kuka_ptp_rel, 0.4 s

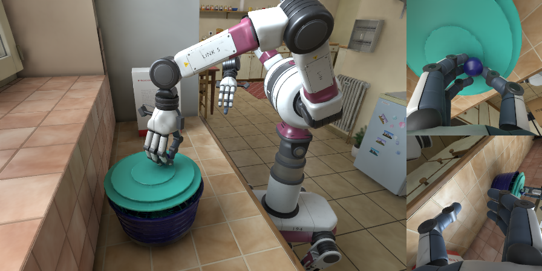R joints 151 42 42 142 132 12 159, 359 -22 201, 11 73 -67, 10 66 74, 47, tips 0 -33 145, 23 31 147, 0 31 147, -23 31 147. L joints 156 28 3 88 -32 -62 60, 551 414 210, 5 6 -100, -55 -83 -7, 26, tips 0 20 144, 23 -19 146, 0 -23 147, -23 -7 142. Torso joints 217. Camera 441 964 567, 1 -89 -46, -100 -3 2

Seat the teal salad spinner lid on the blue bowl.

R: GRIP(46.3)
L: PTP_REL {A1 -0.45, A2 -0.15, A3 -0.02, A4 0.11, A5 0.10, A6 -0.03, A7 0.06}
L: GRIP(10.7)
